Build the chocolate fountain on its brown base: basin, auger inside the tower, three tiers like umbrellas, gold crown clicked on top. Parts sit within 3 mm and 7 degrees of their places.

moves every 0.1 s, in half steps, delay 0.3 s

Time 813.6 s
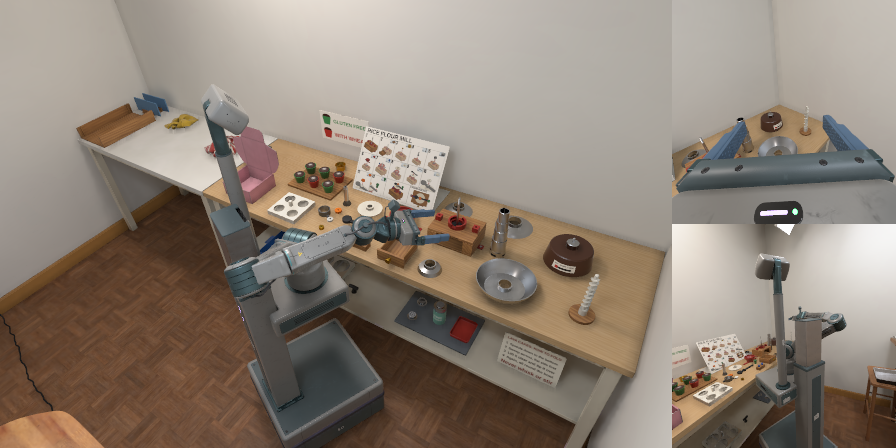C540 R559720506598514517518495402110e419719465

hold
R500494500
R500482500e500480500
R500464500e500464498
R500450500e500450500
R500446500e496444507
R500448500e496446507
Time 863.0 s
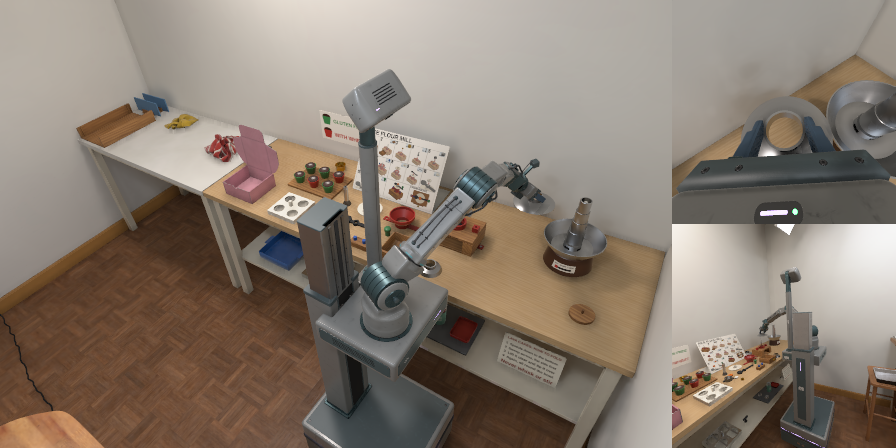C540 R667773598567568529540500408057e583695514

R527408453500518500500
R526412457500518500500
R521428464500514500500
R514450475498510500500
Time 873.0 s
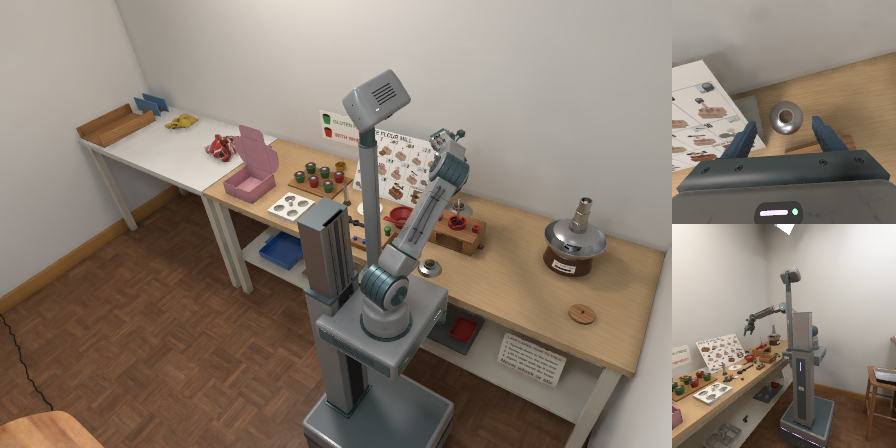C540 R600767637538585537570500428079e567691530

R507596506
R510580509
R512560511
R512548511
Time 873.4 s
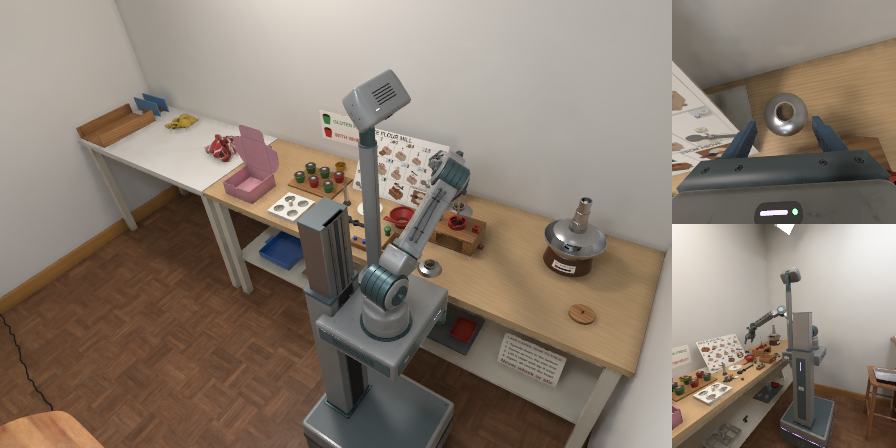C540 R600791637538585537570500429079e570699536

R513542513
R515540514
R515538514
R513530513
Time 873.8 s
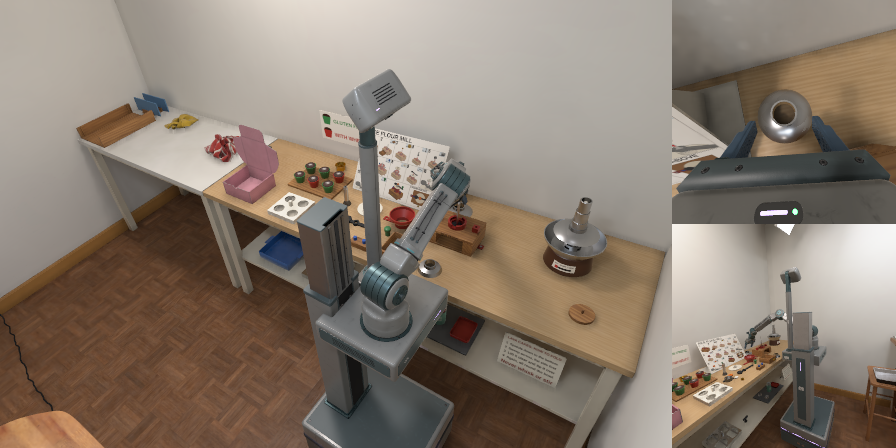C540 R602803639538585537570500429079e572708540

R508518508
hold
hold
R498498500
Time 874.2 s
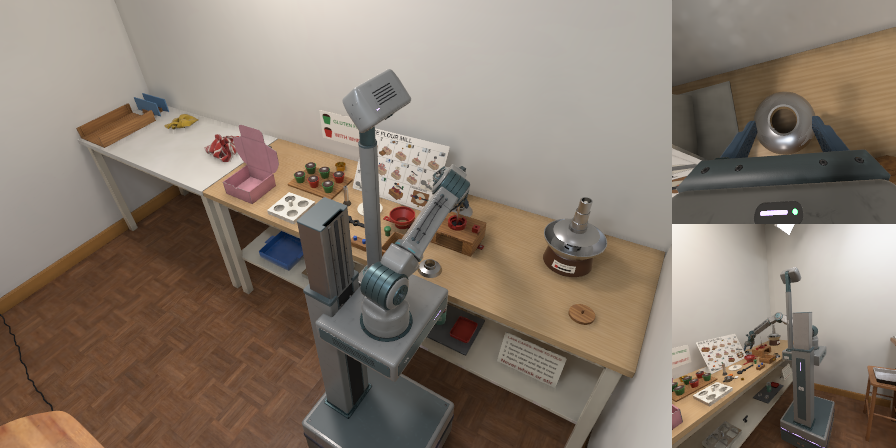C540 R605810642538585537570500429079e573715544

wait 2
R503510505
R508520510
R511528513
R509524512
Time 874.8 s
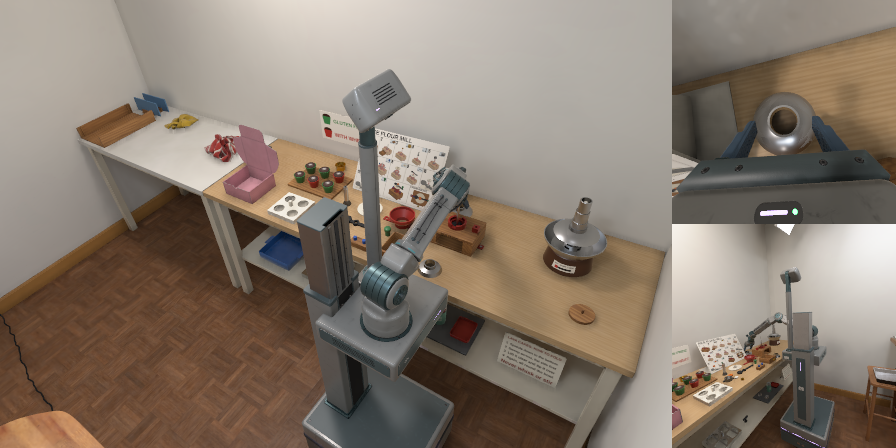C540 R605810642538585537570500429079e573716544

R504516507
hold
hold
hold
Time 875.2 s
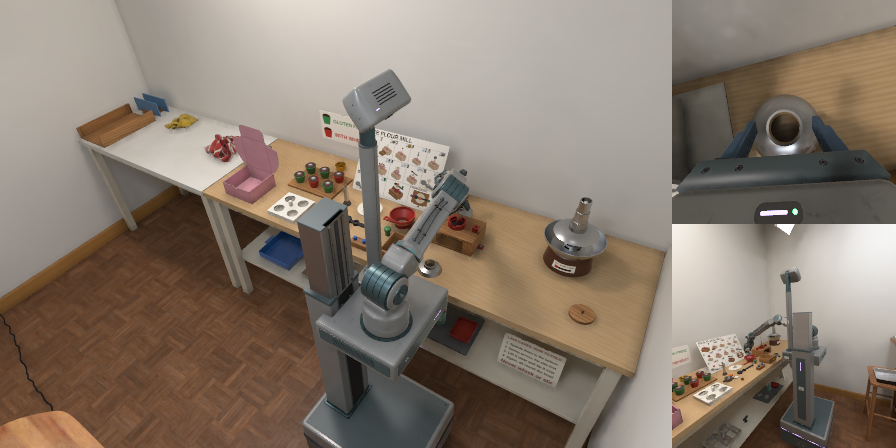C540 R607816645538585537570500429079e573722546

hold
R502498499500500500460
R500498498500500500460
R500500500500500500460
R500500500500500500460
R500496500500500500490
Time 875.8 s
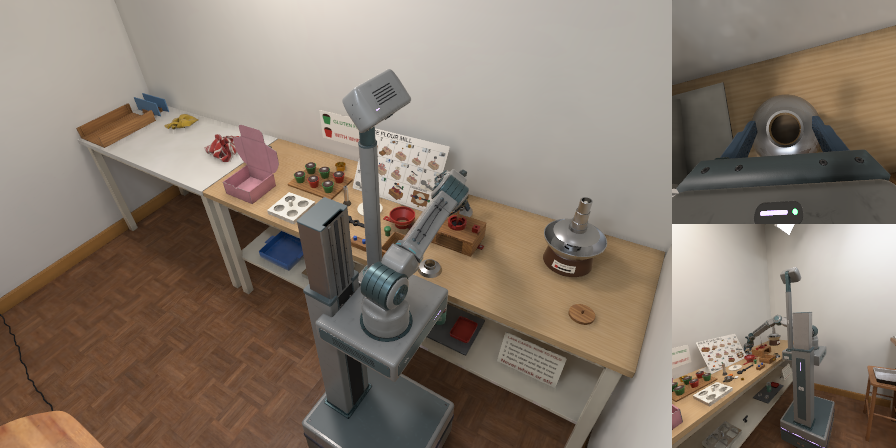C540 R607816645538585537570500429074e573723547

R500478500500500500490
R501454496500500500490
R511426486500502500500
R527410473500506500500
